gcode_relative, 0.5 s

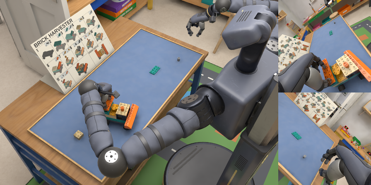R 483 -274 912, 0 0 -100, 91 42 0, 19, tips 15 30 124, 24 64 125, 6 64 125, -10 40 66, -21 39 60. L 446 344 870, -3 -1 -100, -55 83 1, 21, tips 15 -22 124, 15 -72 126, 6 -44 67, -10 -42 59, -21 -41 54. Base. Camera -243 756 1859, 49 -43 -76, -66 -75 0

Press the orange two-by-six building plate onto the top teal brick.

T1 G91 G1 X0.0 Y0.0 Z0.0 A0.0 B0.0 C0.0 S19.0
T2 G91 G1 X-1.8 Y-1.6 Z-4.4 A0.0 B0.0 C0.0 S6.1
